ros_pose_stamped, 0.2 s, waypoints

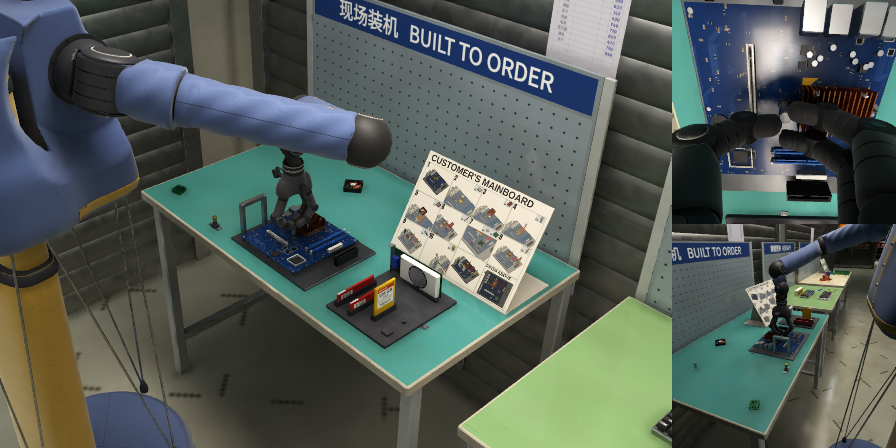R 572 -288 60, 0 1 -100, 99 -13 0, 1, tips 0 -14 160, 15 13 162, -15 6 158. Base. Camera -777 -1670 1309, 62 56 -54, 67 -74 1
pose: {position: {x: 0.5721, y: -0.2875, z: 0.0595}, orientation: {x: -0.750, y: -0.661, z: -0.005, w: 0.004}}
gripper: {position: 0.0007}
thumb: {thumb_x: 0.0000, thumb_y: -0.0140, thumb_z: 0.1595}
index: {index_x: 0.0152, index_y: 0.0128, index_z: 0.1615}
middle: {middle_x: -0.0152, middle_y: 0.0056, middle_z: 0.1582}
base: {forward: 0.0000, left: 0.0000, turn_left: 0.000}

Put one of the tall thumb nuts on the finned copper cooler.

pose: {position: {x: 0.5728, y: -0.2909, z: 0.0599}, orientation: {x: -0.674, y: -0.739, z: -0.005, w: 0.001}}
gripper: {position: 0.0020}
thumb: {thumb_x: 0.0000, thumb_y: -0.0150, thumb_z: 0.1595}
index: {index_x: 0.0152, index_y: 0.0148, index_z: 0.1615}
middle: {middle_x: -0.0152, middle_y: 0.0076, middle_z: 0.1582}
base: {forward: -0.0002, left: 0.0001, turn_left: 0.000}
